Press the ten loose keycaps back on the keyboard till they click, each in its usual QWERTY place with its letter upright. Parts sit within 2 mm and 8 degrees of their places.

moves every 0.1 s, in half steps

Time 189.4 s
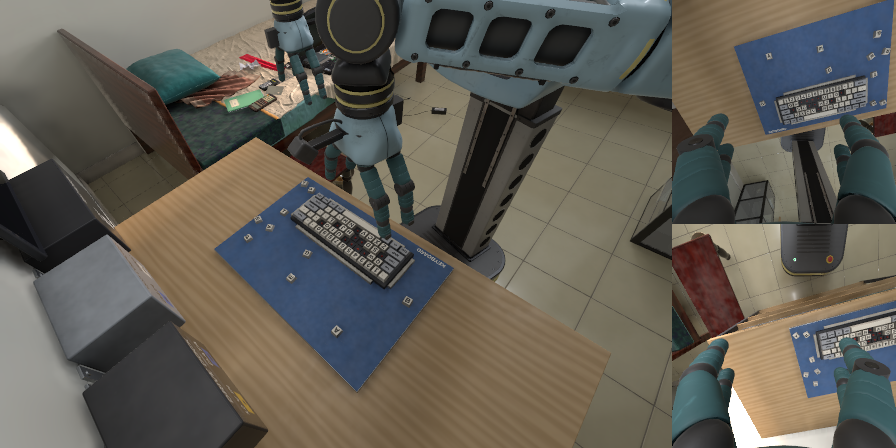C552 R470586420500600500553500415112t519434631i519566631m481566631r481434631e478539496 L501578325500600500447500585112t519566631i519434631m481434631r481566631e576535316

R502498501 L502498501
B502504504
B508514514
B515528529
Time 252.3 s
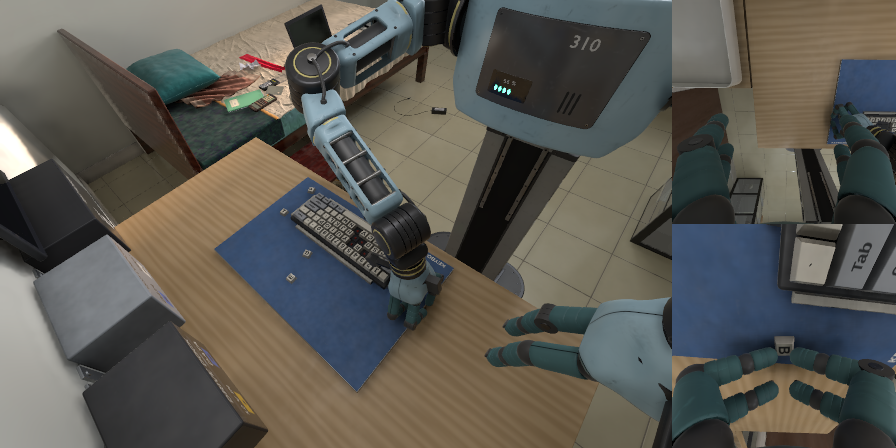C552 R525648311521596484559500581010t519487609i519513609m481513609r481487609e482567384 L543578263500600500427500568112t519566631i519434631m481434631r481566631e618536276

hold
Rt500505500i500495500m500495500r500505500
Rt500499500i500500499m500495500r500505500
Ri500500499m500495500r500505500
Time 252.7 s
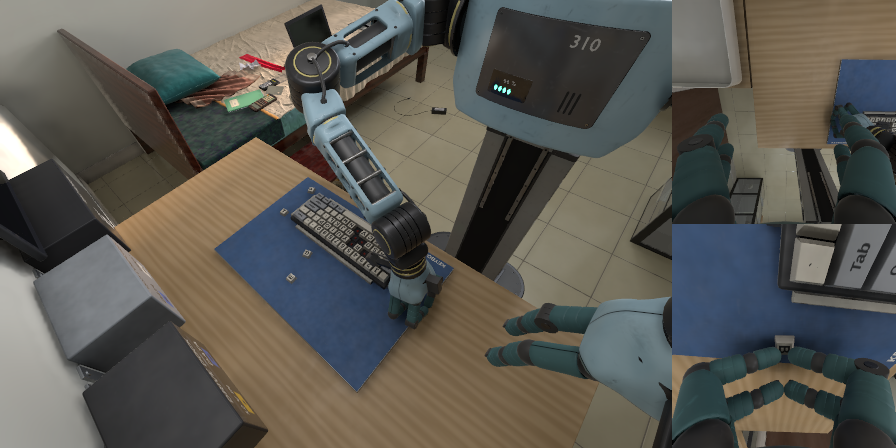C552 R525648311521597484559500581005t519490610i519511610m481508609r481492609e482567384 L543578263500600500427500568112t519566631i519434631m481434631r481566631e618536276

Rt500502498i500497498m500499499r500501499
Rt500505498i500494497m500497497r500502497
Rm500497496
Rt500505497i500493496r500503497
Rm500497497r500504497
Ri500492495m500496497
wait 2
R501498502
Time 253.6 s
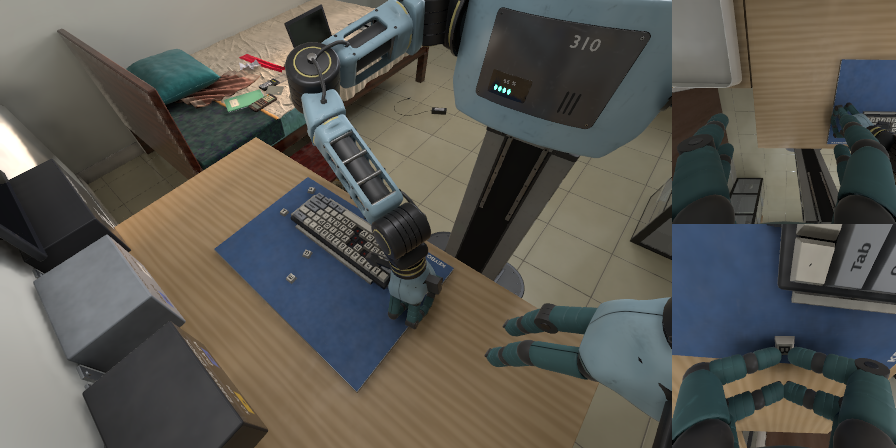C552 R525648311521597484559500581005t519490610i519511610m481506608r481494608e482567384 L543578263500600500427500568112t519566631i519434631m481434631r481566631e618536276

R501496502
R501490502
R501482504500498500500
R497472512500484500500
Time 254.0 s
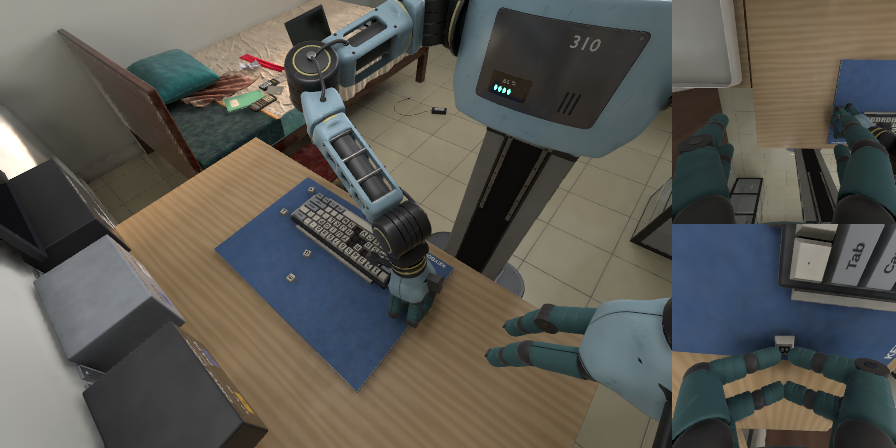C552 R525646311521597485558500581005t519490610i519511610m481506608r481494608e482566384 L543578263500600500427500568112t519566631i519434631m481434631r481566631e618536276

R493464525500466500500
R487462544500436500500
R481464563500410500500
R476474576500390500500
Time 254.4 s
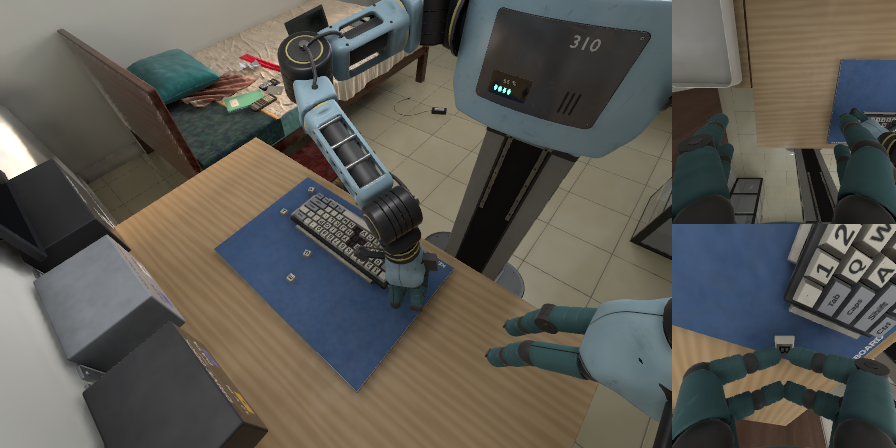C552 R523641319525597493525501597005t519490610i519511610m481506608r481494608e479564388 L543578263500600500427500568112t519566631i519434631m481434631r481566631e618536276

R470486585500378500500e482488533
R464494587500374500500
R460498588500372500500
R456500586501370502500
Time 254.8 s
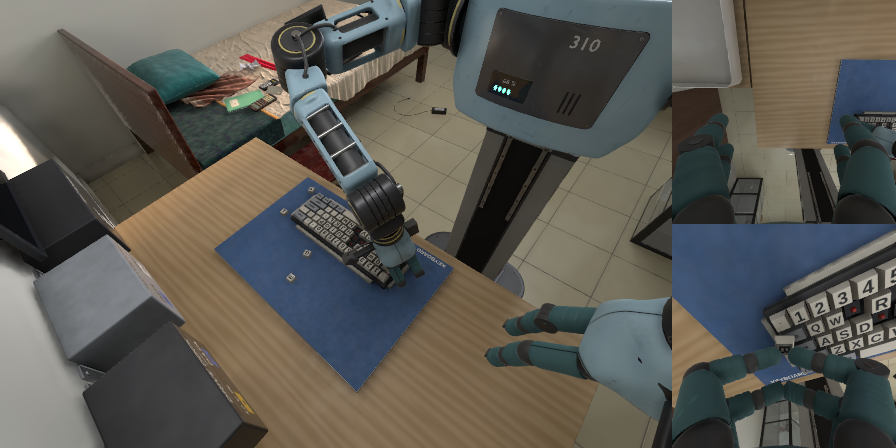C552 R517639333523597510456501590005t519490610i519511610m481506608r481494608e476562394 L543578263500600500427500568112t519566631i519434631m481434631r481566631e618536276

R453500585501370502500
R450500581501370502500
R448500579501370502500
R445500574501370502500e489484530
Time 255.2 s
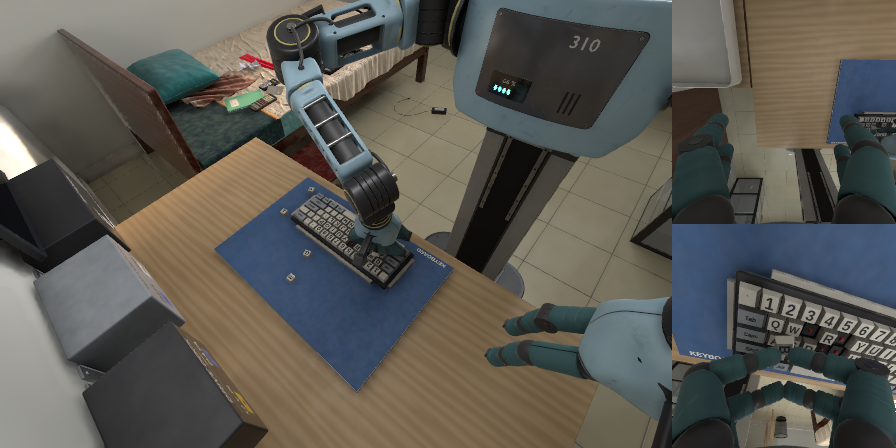C552 R508639346510597523407501536005t519490610i519511610m481506608r481494608e474561399 L543578263500600500427500568112t519566631i519434631m481434631r481566631e618536276

R443500571501370502500e488480535
R443500565501372502500e488478541
R446502561501374502500e488478548
R453502554501384502500
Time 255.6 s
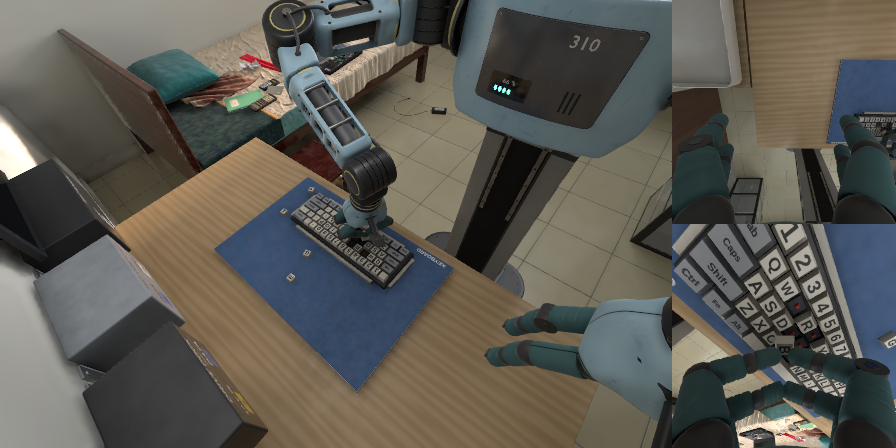C552 R498640357491597523407500464005t519490610i519511610m481506608r481494608e472557407 L543578263500600500427500568112t519566631i519434631m481434631r481566631e618536276

R458504545501398502500
R471504531501426502500
R482504520501452502500
R493502510501474502500
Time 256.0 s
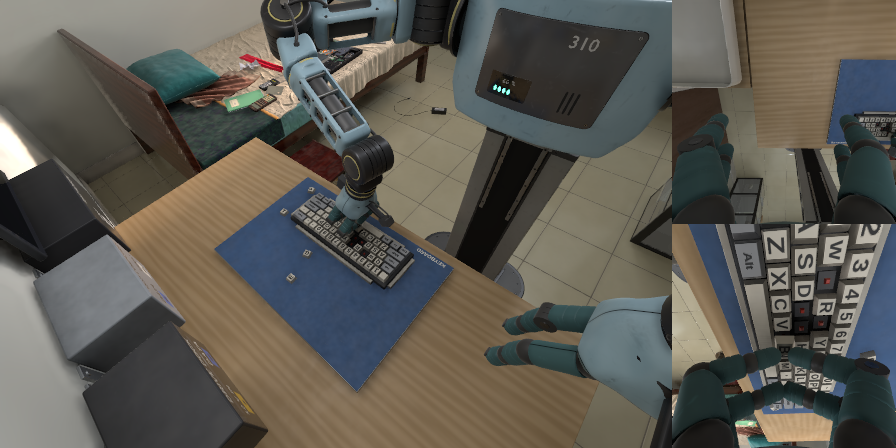C552 R493640362483597518428500431005t519490610i519511610m481506608r481494608e471555414 L543578263500600500427500568112t519566631i519434631m481434631r481566631e618536276

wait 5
R501500502
hold
hold
hold
R501504502
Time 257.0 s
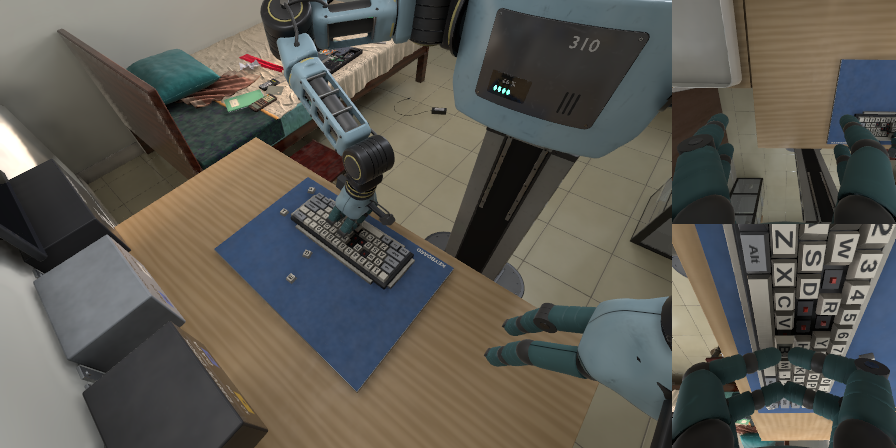C552 R493641362481597517432500427005t519490610i519511610m481506608r481494608e471555414 L543578263500600500427500568112t519566631i519434631m481434631r481566631e618536276

R502508499
R502512499
R502514499
R501512502
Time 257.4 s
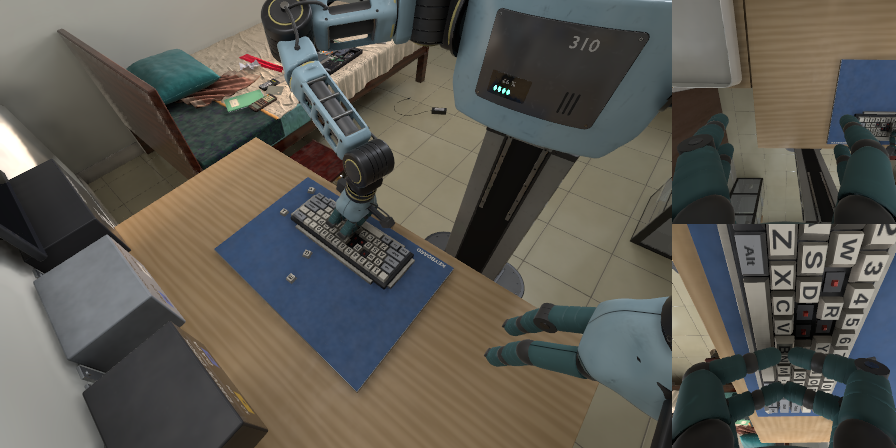C552 R493643362481597517432500427005t519490610i519511610m481506608r481494608e471556413 L543578263500600500427500568112t519566631i519434631m481434631r481566631e618536276

R501508502
R501504502
R501502502t500503498i500494496m500497498r500503498
Rt500501499i500498499m500499499r500501499
Rt500499500i500501500m500501500r500499500
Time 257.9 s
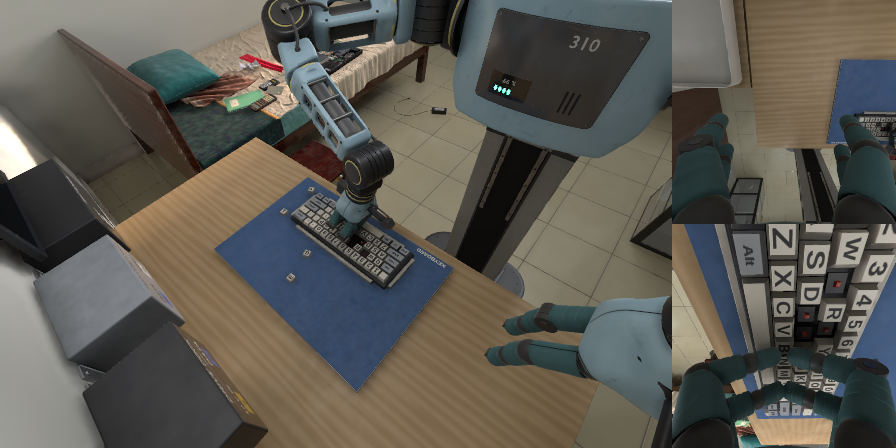C552 R493643362481597517432500427004t519490609i519510609m481506608r481493608e471557413 L543578263500600500427500568112t519566631i519434631m481434631r481566631e618536276

Rt500497500i500504500m500503500r500497500
hold
Ri500501500m500504500r500497500
hold
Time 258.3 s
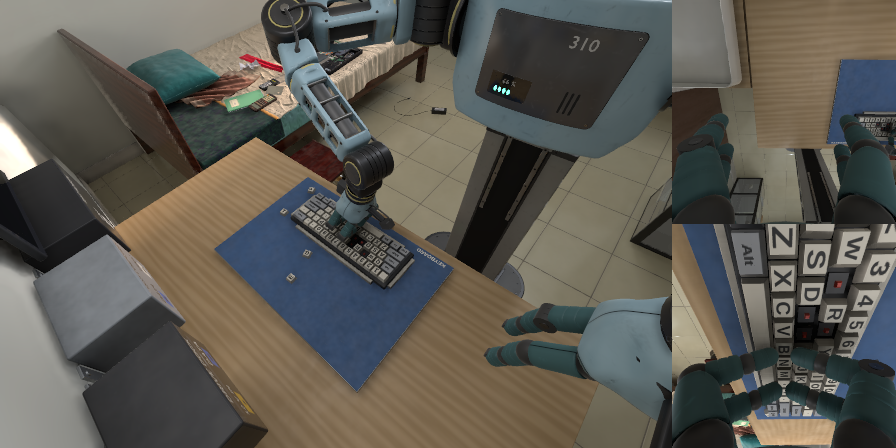C552 R493644362481597517432500427009t519488609i519513609m481510608r481490608e471557413 L543578263500600500427500568112t519566631i519434631m481434631r481566631e618536276

R501494502
R498492501t500505500i500495500m500496501r500504501
R498492501i500495500m500496501r500504501
R501494502t500505500i500495500m500496501r500504501
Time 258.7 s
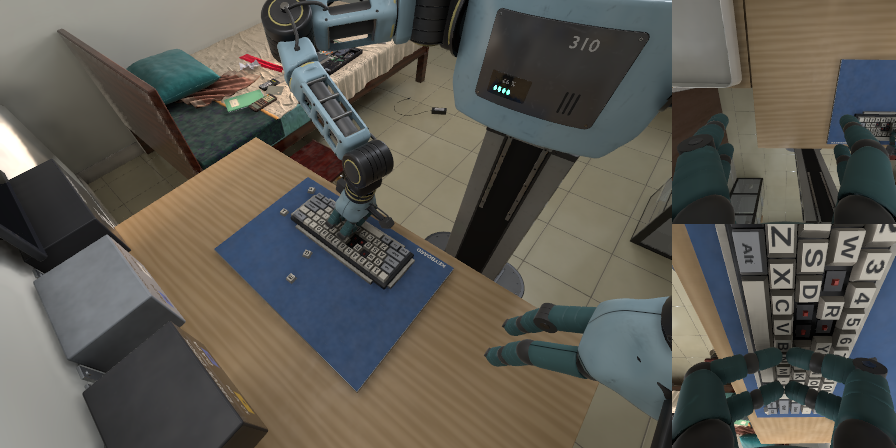C552 R493643362481597517432500427001t519492609i519509609m481508609r481492609e471556413 L543578263500600500427500568112t519566631i519434631m481434631r481566631e618536276

R501496502t500505500i500495500m500496501r500504501
Rt500501499i500498499m500498499r500501499
Rt500503498i500496497m500495497r500504497
Ri500497497m500496497r500504497
Rt500502499i500497498
Rm500497498
R501502502
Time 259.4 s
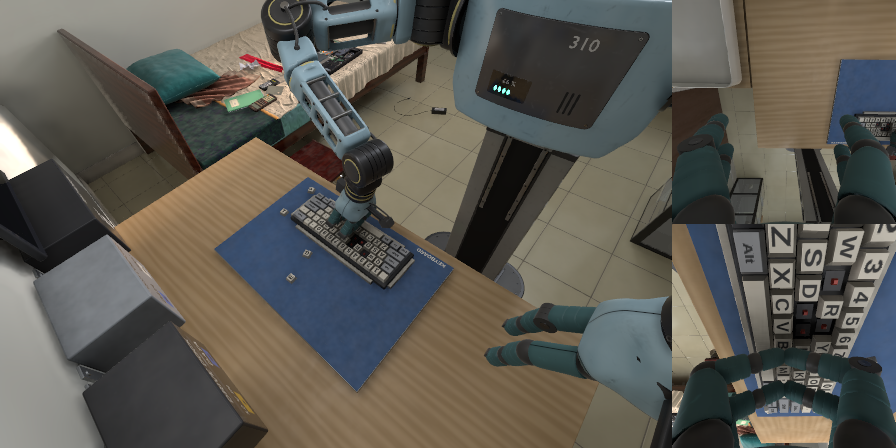C552 R493642362481597517432500427000t519494609i519507609m481506609r481494609e471556413 L543578263500600500427500568112t519566631i519434631m481434631r481566631e618536276

R501508502
R501514502m500498498r500503498
R503518500t500501499r500502498
R503518500t500502499m500497497r500503498
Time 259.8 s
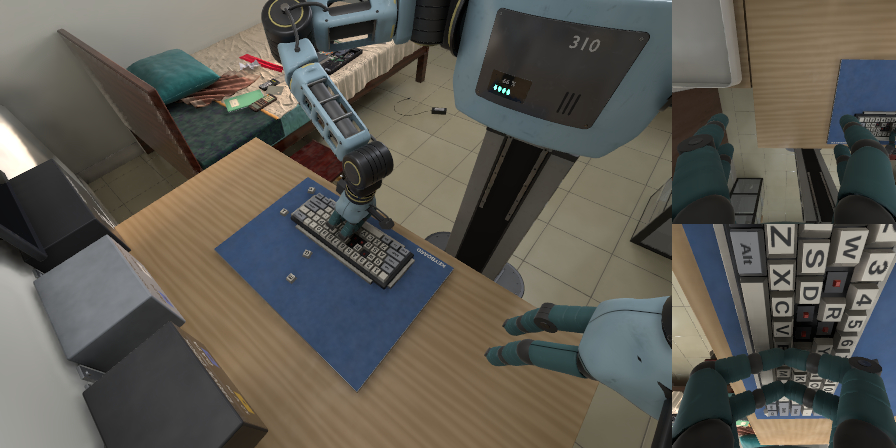C552 R493644362481597517432500427000t519495608i519506608m481506609r481494609e471557413 L543578263500600500427500568112t519566631i519434631m481434631r481566631e618536276

R501522502t500503499i500495498m500494496r500506496
R500522503i500494498m500493496r500507496
hold
hold
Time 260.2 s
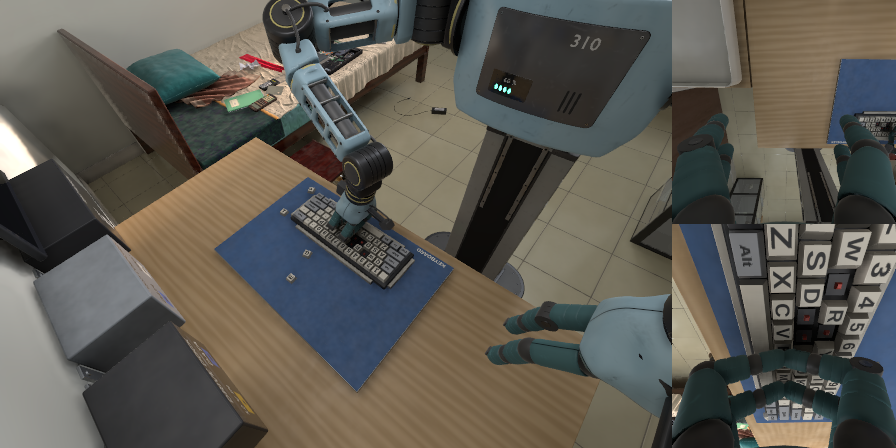C552 R493645362482597516432499427000t519495606i519506606m481506609r481494609e471557413 L544578263500600500427500568112t519566631i519434631m481434631r481566631e618536276

hold
R500508503
R500496503i500495500
R498482504t500500502i500498501m500498497r500502497
